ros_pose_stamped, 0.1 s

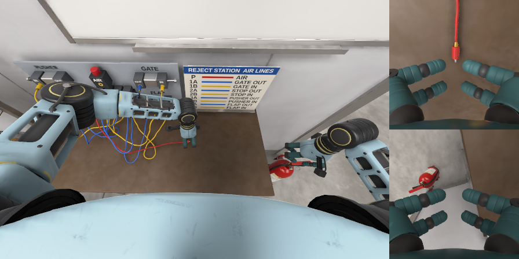R 288 -387 131, 0 0 -100, 29 96 0, 20, tips 19 -18 109, 19 18 109, -19 18 109, -19 -18 109. L 403 34 49, -2 0 -100, 99 14 -2, 20, tips 19 18 109, 19 -18 109, -19 -18 109, -19 18 109. Base. Head 1 62. Camera 118 -1 676, 47 1 -88, 2 -100 0
right_pose: {position: {x: 0.2883, y: -0.3869, z: 0.1307}, orientation: {x: -0.147, y: -0.989, z: -0.001, w: 0.000}}
right_gripper: {position: 0.0196}
right_thumb: {thumb_x: 0.0186, thumb_y: -0.0179, thumb_z: 0.1091}
right_index: {index_x: 0.0186, index_y: 0.0179, index_z: 0.1089}
right_middle: {middle_x: -0.0186, middle_y: 0.0179, middle_z: 0.1089}
right_ring: {ring_x: -0.0186, ring_y: -0.0178, ring_z: 0.1090}
left_pose: {position: {x: 0.4033, y: 0.0340, z: 0.0486}, orientation: {x: -0.656, y: -0.755, z: 0.005, w: 0.006}}
left_gripper: {position: 0.0198}
left_thumb: {thumb_x: 0.0185, thumb_y: 0.0179, thumb_z: 0.1089}
left_index: {index_x: 0.0186, index_y: -0.0181, index_z: 0.1090}
left_middle: {middle_x: -0.0186, middle_y: -0.0179, middle_z: 0.1091}
left_ring: {ring_x: -0.0186, ring_y: 0.0181, ring_z: 0.1091}
base: {forward: 0.0000, left: 0.0000, turn_left: 0.000}
head: {pan: 0.022, tilt: 1.079}

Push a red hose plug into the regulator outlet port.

right_pose: {position: {x: 0.2881, y: -0.3867, z: 0.1307}, orientation: {x: -0.147, y: -0.989, z: -0.001, w: 0.000}}
right_gripper: {position: 0.0204}
right_thumb: {thumb_x: 0.0186, thumb_y: -0.0184, thumb_z: 0.1086}
right_index: {index_x: 0.0186, index_y: 0.0182, index_z: 0.1091}
right_middle: {middle_x: -0.0186, middle_y: 0.0182, middle_z: 0.1091}
right_ring: {ring_x: -0.0186, ring_y: -0.0183, ring_z: 0.1091}
left_pose: {position: {x: 0.4039, y: 0.0351, z: 0.0391}, orientation: {x: -0.655, y: -0.756, z: 0.004, w: 0.002}}
left_thumb: {thumb_x: 0.0185, thumb_y: 0.0183, thumb_z: 0.1089}
left_index: {index_x: 0.0186, index_y: -0.0181, index_z: 0.1089}
left_middle: {middle_x: -0.0186, middle_y: -0.0183, middle_z: 0.1090}
left_ring: {ring_x: -0.0186, ring_y: 0.0184, ring_z: 0.1093}
